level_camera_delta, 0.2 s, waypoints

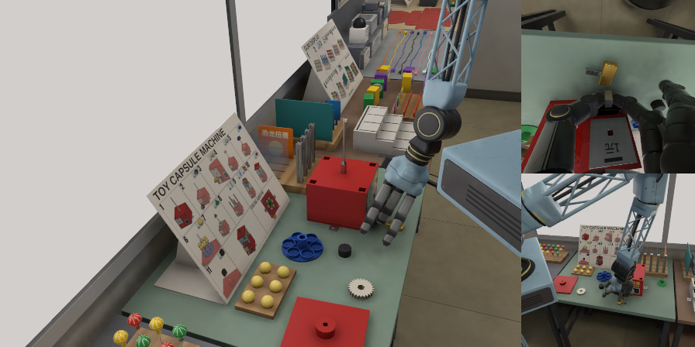R 267 748 994, -39 92 2, -35 -12 -93, 8, tips 0 -17 175, 30 94 176, 0 15 178, -30 95 176. Camera 785, -3 52 85, 100 7 0

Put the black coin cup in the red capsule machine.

R489500506500500500492t500511495i500500500m500483492r500500500
